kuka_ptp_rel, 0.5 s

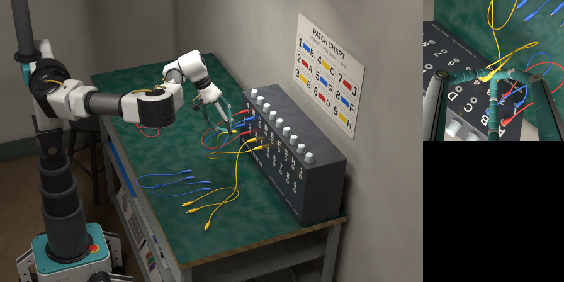R joints 110 51 -113 123 69 -82 -19, 606 -249 202, 37 -21 -90, -2 97 -23, 5, tips 0 -15 198, 3 4 196, -6 4 198. Torso joints 360. Base. Camera -80 -1931 1489, 28 76 -59, 94 -35 0

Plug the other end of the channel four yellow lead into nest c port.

PTP_REL {A1 -1.37, A2 -3.66, A3 -0.43, A4 -9.11, A5 0.76, A6 5.23, A7 -8.81}
GRIP(1.2)
SET_thumb({thumb_x 0.0, thumb_y 1.5, thumb_z -0.2})
SET_index({index_x -1.3, index_y -0.1, index_z 0.2})
SET_middle({middle_x -0.1, middle_y -1.1, middle_z 0.0})
SET_torso({t1 0.8})
SET_base({forward -0.3, left 0.0, turn_left 0.00})
